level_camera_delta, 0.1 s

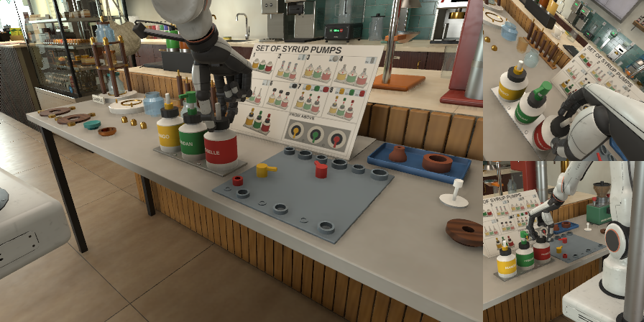R -64 216 726, 0 100 -1, 40 0 92, 53, tips 21 30 176, 34 104 178, 9 104 178, -14 57 94, -31 56 85. Base. Camera 338, -2 41 91, 100 4 0

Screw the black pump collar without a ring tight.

R501501500500472500499t499500500r500500500l501499500 B500500500
